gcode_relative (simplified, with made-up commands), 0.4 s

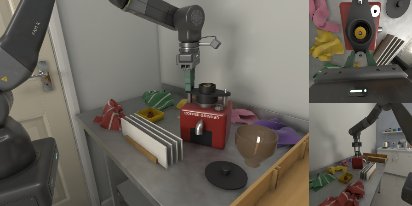R 656 24 202, 0 0 -100, -71 -70 0, 33. Base. Camera 306 -564 396, 31 88 -35, 93 -36 -7

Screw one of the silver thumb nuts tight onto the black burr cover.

G91 G1 X0.1 Y0.2 Z0.4 A0.1 B0.0 C50.6 S32.7
